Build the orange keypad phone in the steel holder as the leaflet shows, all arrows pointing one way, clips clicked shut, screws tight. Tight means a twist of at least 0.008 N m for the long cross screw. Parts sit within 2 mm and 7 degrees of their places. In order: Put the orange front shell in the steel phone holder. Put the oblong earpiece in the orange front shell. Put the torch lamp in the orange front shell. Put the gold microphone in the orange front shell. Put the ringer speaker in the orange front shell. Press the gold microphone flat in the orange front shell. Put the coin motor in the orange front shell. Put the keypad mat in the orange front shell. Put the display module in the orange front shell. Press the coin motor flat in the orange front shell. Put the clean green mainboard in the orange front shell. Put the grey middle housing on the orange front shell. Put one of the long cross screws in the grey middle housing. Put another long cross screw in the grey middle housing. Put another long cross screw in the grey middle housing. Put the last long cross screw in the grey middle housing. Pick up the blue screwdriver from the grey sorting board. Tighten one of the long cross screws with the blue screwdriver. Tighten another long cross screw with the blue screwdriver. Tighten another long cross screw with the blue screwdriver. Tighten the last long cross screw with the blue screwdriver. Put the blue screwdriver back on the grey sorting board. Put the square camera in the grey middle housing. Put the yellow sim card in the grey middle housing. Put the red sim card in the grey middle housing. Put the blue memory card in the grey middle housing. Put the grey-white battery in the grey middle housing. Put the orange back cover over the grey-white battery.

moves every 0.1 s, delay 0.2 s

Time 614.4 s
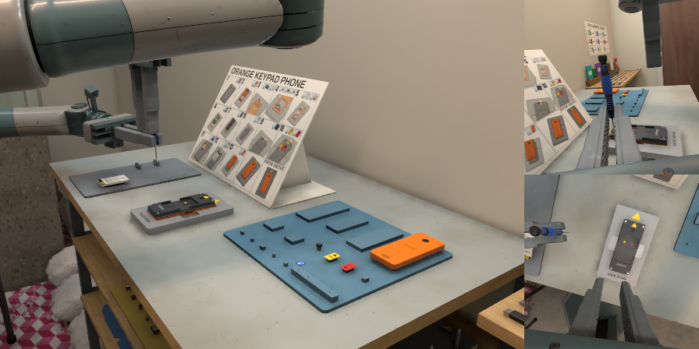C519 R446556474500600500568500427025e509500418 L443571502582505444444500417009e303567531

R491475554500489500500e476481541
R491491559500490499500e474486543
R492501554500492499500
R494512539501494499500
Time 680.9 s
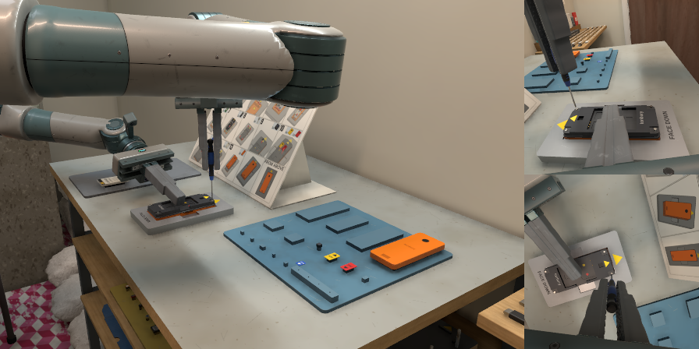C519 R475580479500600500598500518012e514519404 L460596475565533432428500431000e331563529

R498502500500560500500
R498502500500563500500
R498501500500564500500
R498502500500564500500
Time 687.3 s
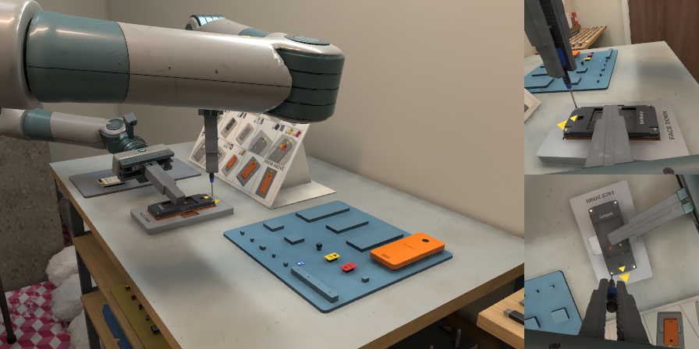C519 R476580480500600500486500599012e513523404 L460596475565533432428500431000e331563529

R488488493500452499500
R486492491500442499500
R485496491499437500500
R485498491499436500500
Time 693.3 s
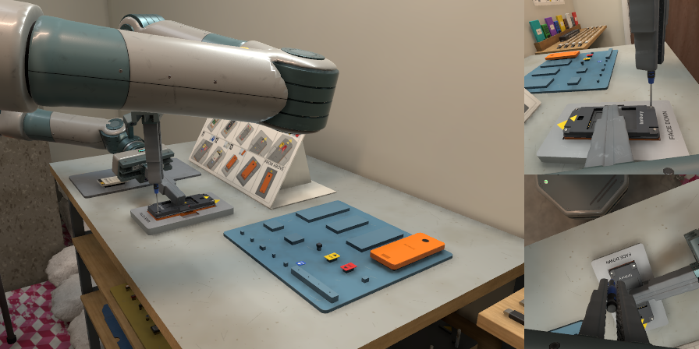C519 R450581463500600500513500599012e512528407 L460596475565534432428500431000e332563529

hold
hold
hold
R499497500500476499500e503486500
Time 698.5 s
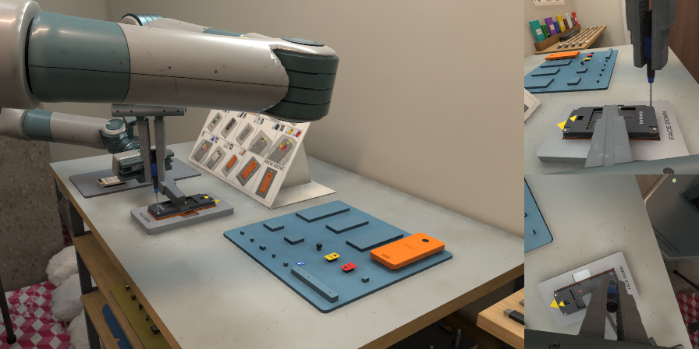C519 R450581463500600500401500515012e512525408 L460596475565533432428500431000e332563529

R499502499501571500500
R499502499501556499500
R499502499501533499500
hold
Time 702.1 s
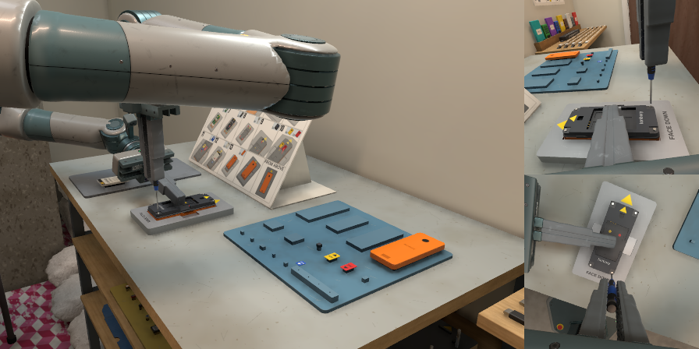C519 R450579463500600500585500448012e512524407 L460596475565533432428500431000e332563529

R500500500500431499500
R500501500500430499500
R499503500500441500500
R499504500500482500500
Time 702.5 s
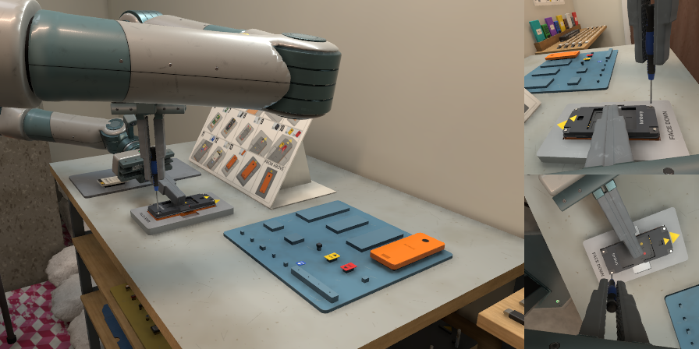C519 R450580463500600500598500519012e513523407 L460596475565533432428500431000e332563529

R498504499500526500500
R498502499500557500500e499502501
R498502499500567500500
R498502499500570500500
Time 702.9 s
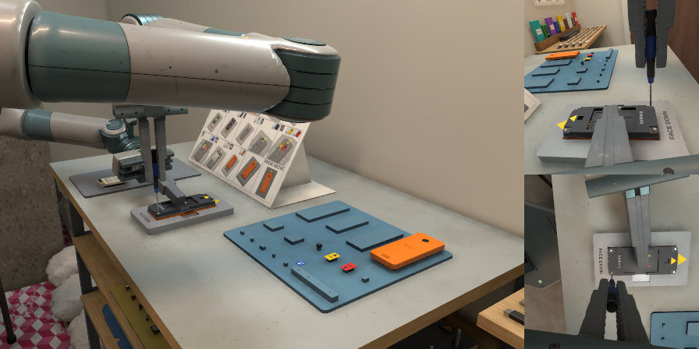C519 R450581463500600500597499523012e512524407 L460596475565534432428500431000e332563529

R497502500500571500500
R497502500500571500500e499503503
R497502500500571501500
R498501500501570501500
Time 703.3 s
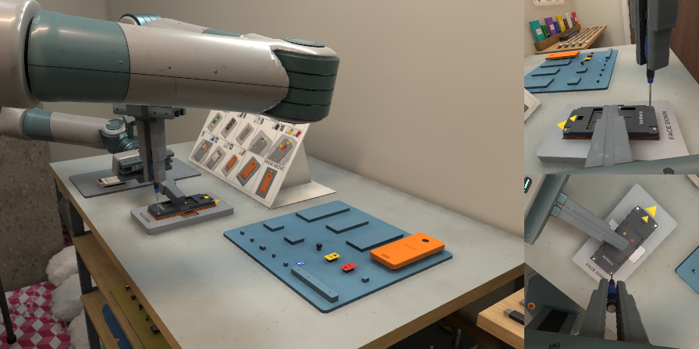C519 R450581463501600500582499442012e512525408 L460596475565533432428500431000e332563529

R498500500501570500500
R498500500501570500500
R499500501500571500500e500502501
R499500501500571501500
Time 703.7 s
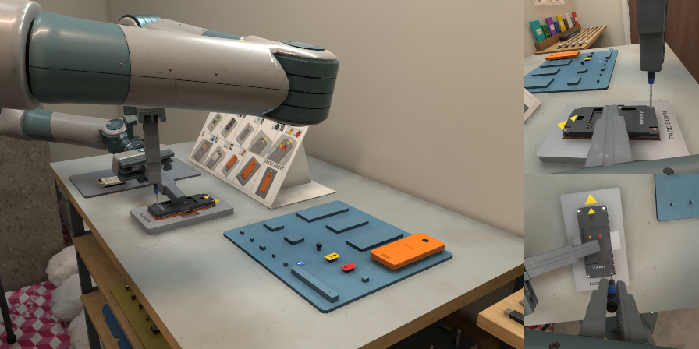C519 R450581463501600500511500401012e512526408 L460596475565533432428500431000e332563529

R499500501500571500500
R499500500501570500500
R499500500501570500500e500502499
R499500500501570500500
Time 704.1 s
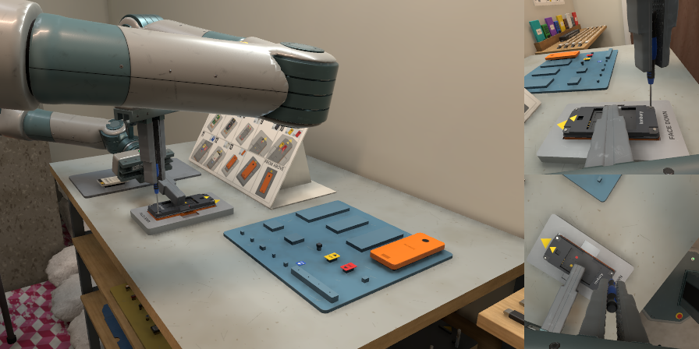C519 R450581463500600500432500427012e512527408 L460596475565533432428500431000e332563529

R499500500500570500500
R499500500500563500500
R499500500500542500500
hold
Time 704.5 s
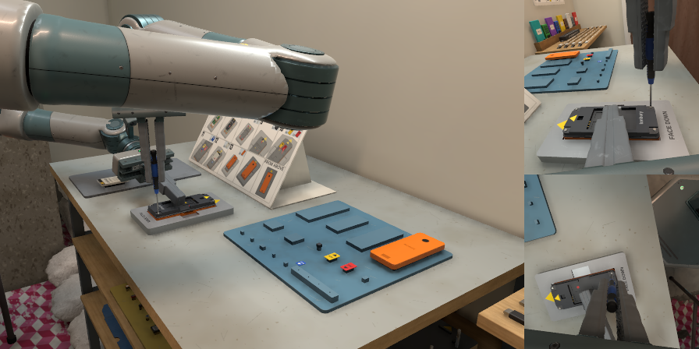C519 R450581463500600500400500501012e512527408 L460596475565533432428500431000e332563529

hold
hold
hold
R499500500500523500500
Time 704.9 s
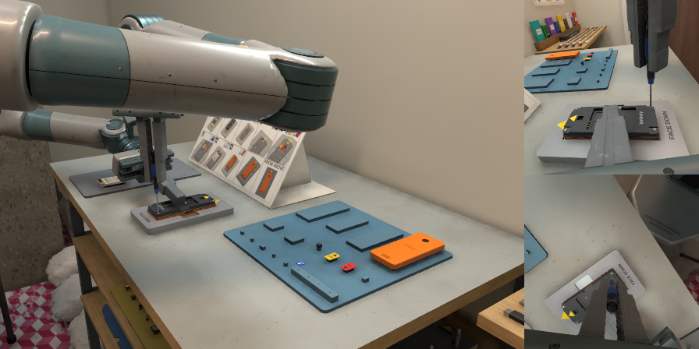C519 R450581463500600500402500519012e512528408 L460596475565533432428500431000e332563529

R499500499501547500500e500500499
R499500499501564500500
R499500499501569500500
R499500499500570500500
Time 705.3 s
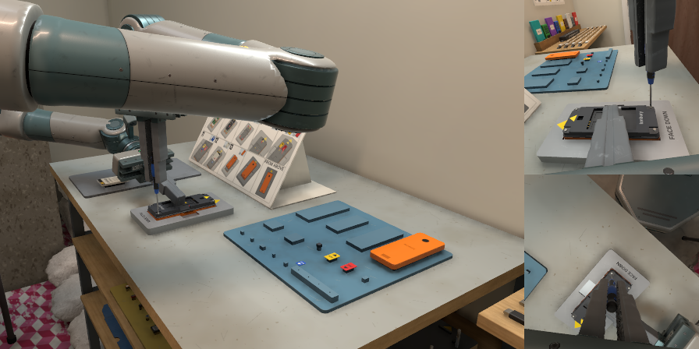C519 R450581463500600500419500558012e512528407 L460596475565533432428500431000e332563529

R499500499500570500500
R499500499500570500500e500502500
R499500499500569500500
R499498499500540500500e503488498
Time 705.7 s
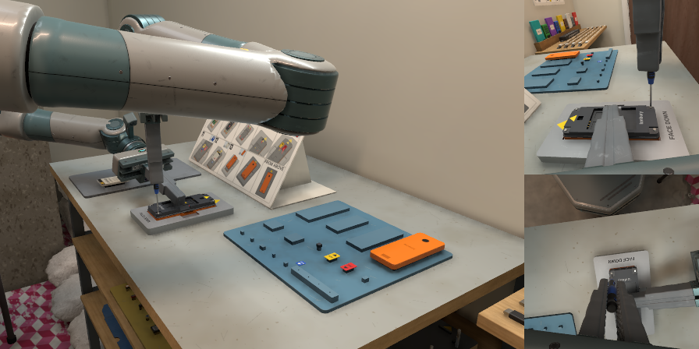C519 R451581463500600500490500600012e512529407 L460596475565533432428500431000e332563529

R499494500500495500500
R499493500500456500500e502485500
R498494500500437500500e500492502
R498497500500431499500e501495501
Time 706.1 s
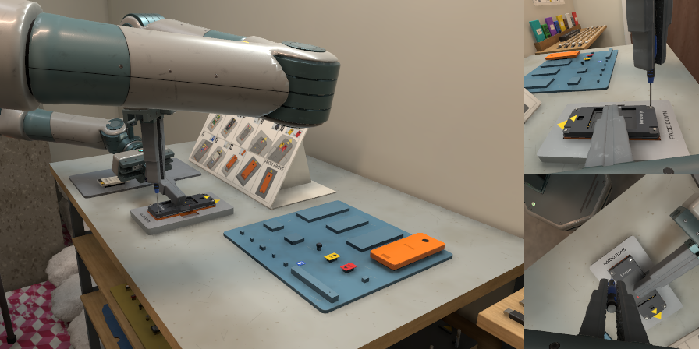C519 R451580463500600500503500600012e512525407 L460596475565533432428500431000e332563529

R498498500500430499500
R498499501500430500500
R498499501500430500500
R498499500500430500500
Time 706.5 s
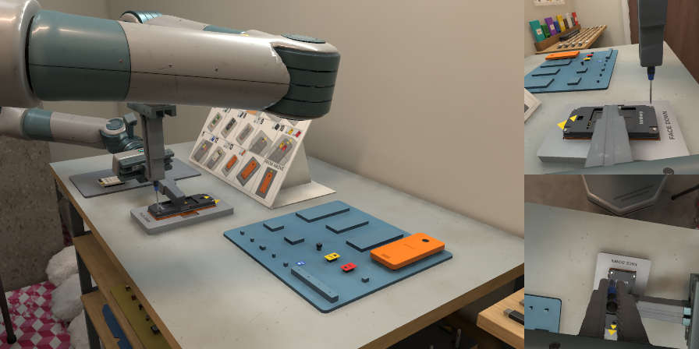C519 R450579463501600500428500569012e512524407 L460596475565533432428500431000e332563529

R498499500500430500500e499498502
R497499499500431500500
R497499499500431500500
R498499499500430500500
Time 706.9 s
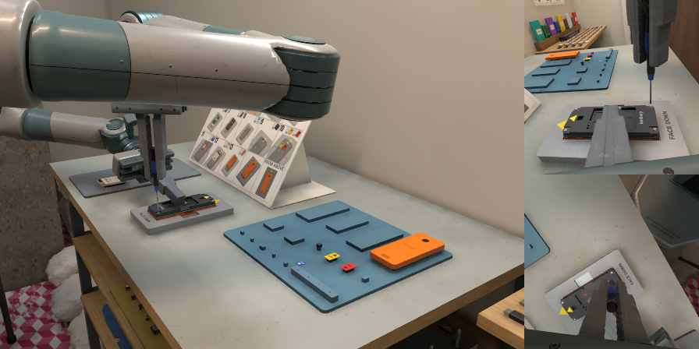C519 R450579463500600500400500491012e512523407 L460596475565533432428500431000e332563529

R498499499500430499500e500498501
R498499499500430499500
R498498499500430499500
R498499499499430500500
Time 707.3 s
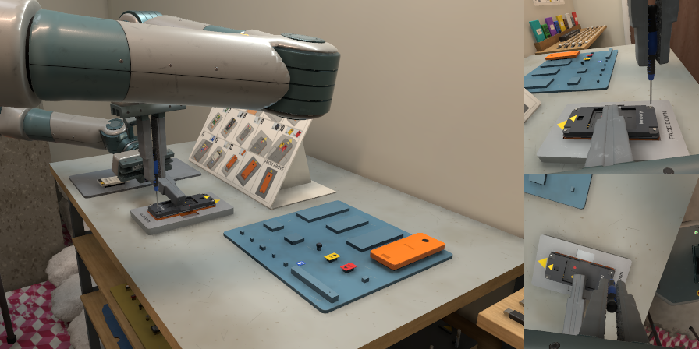C519 R450579463500600501441501420012e512523407 L460596475565533432428500431000e332562529

R499499499499430500500
R499499499499431500500e500497501
R499499499500431500500
R499499499500430499500
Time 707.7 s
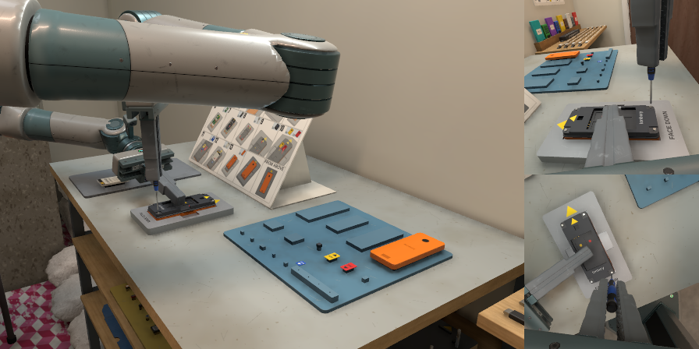C519 R450579463500600500521500402012e512523407 L460596475565533432428500431000e332563529

R499499498500430499500
R500499499500430499500
R500499499500430500500e499498500
R500499499499430500500
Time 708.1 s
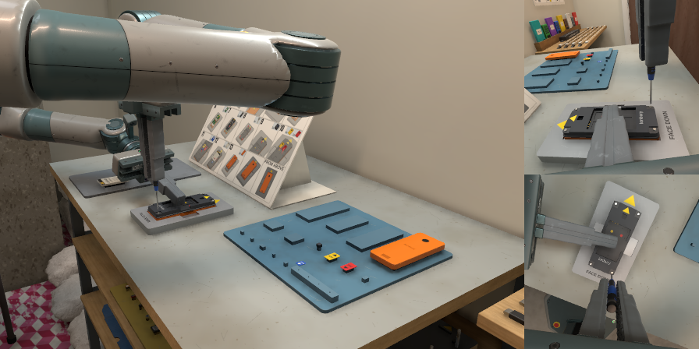C519 R450579463500600501587500451012e513523407 L460596475565533432428500431000e332563529

R500499499500430500500
R499501500500431499500
R499503500500448499500
R498505500500491499500e500502501
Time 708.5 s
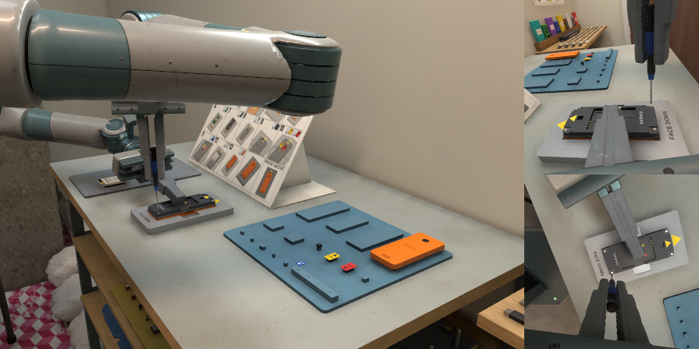C519 R450580463500600500594500533012e513522406 L460596475565533432428500431000e332563529

R498504500500534500500e500501500
R498502499500560500500e500501500
R498502499501568500500
R498501500501570500500
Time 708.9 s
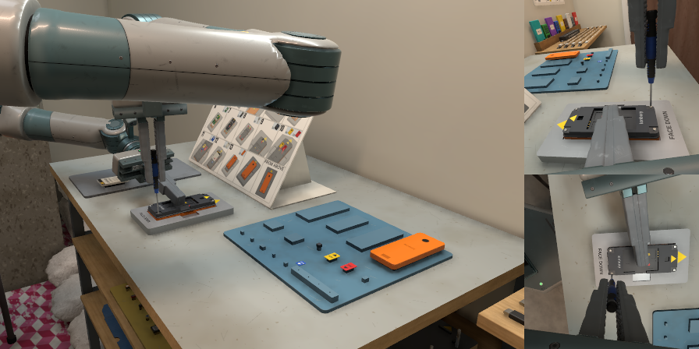C519 R450581463501600500598499519012e513522407 L460596475565534432428500431000e332563529

R498501500500571501500
R498500500500571501500e500503500
R498500500500570500500
R498500500501570500500
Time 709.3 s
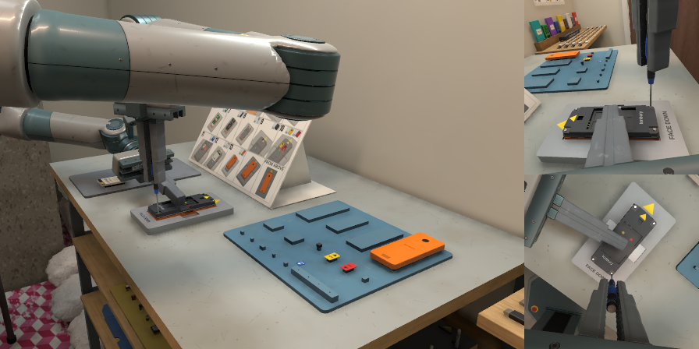C519 R450581463500600500579500439012e512524407 L460596475565533432428500431000e332563529

R498500501501570500500
R498500501501571500500e500502501
R499500501500571500500
R499500501500570500500
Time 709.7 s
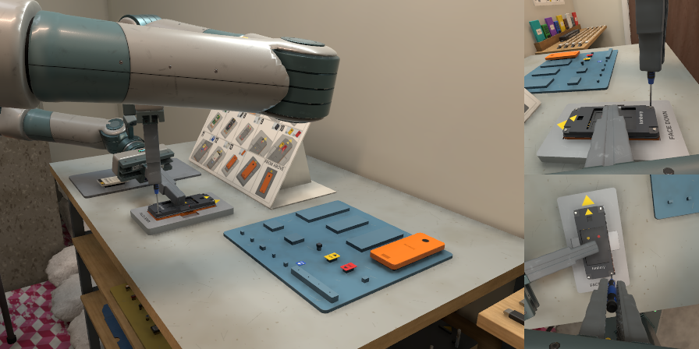C519 R450581463501600500506500400012e512525407 L460596475565533432428500431000e332563529

R499500501501570500500
R499500500501555500500
R499500500501533500500
hold
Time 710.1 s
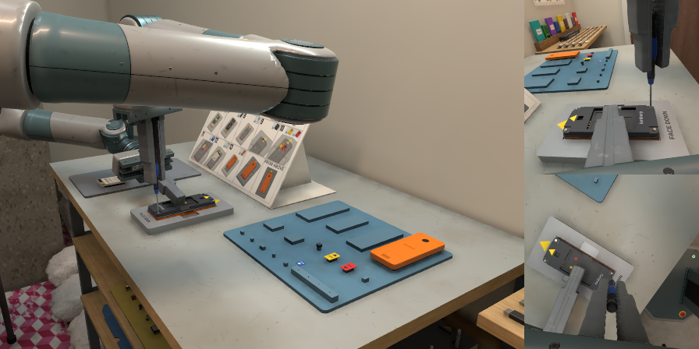C519 R450581463501600500432500427012e512525408 L460596475565533432428500431000e332563529

hold
hold
R499500500500503500500
R499500500500523500500e501498499
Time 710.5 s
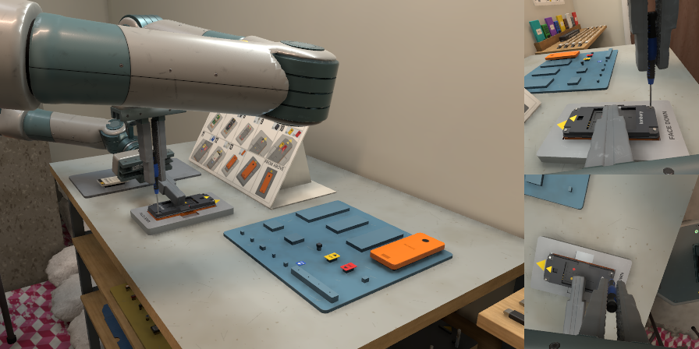C519 R450581463500600500424500435012e512526408 L460596475565533432428500431000e332563529

R499500500501546500500
R499500500501562500500
R499500500501568500500
R500500500500569500500
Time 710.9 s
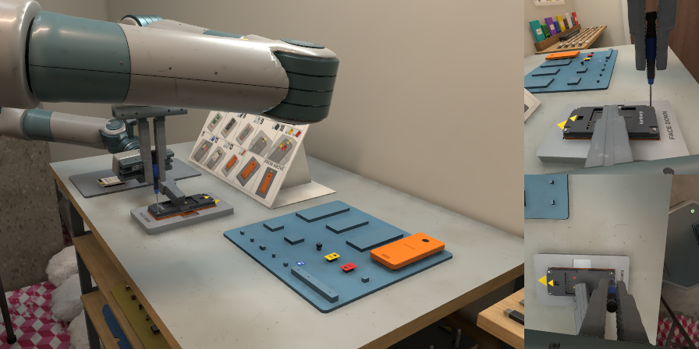C519 R450581463501600500404501474012e512525407 L460596475565533432428500431000e332563529

R500500500500570500500e500502500
R499500499500570500500
R499500499501570500500
R499500499501570500500
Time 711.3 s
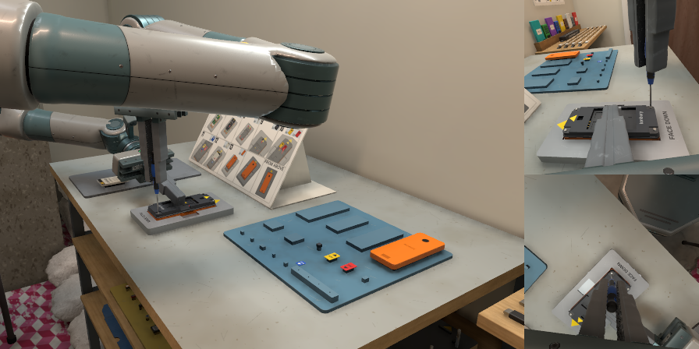C519 R450581463500600500411500545012e512526407 L460596475565533432428500431000e332563529

R499500499501570500500e500502499
R499500499500570500500
R499500499500570500500
R499499499500549500500
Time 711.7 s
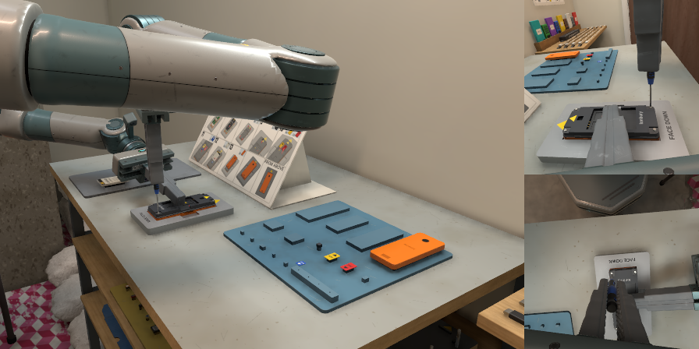C519 R451581463500600500475500597012e512527407 L460596475565533432428500431000e332563529

R498495500500504500500
R498493500500462500500e501494501
R498493501500439500500
R499496500500432500500
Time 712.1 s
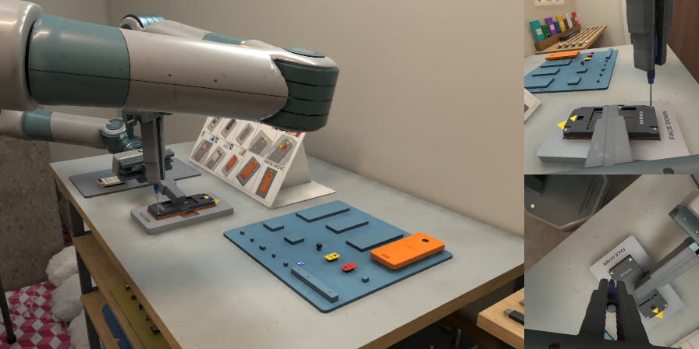C519 R450580463500600500507500600012e512527407 L460596475565533432428500431000e332563529

R498498500500431500500
R498499500500430500500
R498499500500430500500e500499501
R498499500500430499500
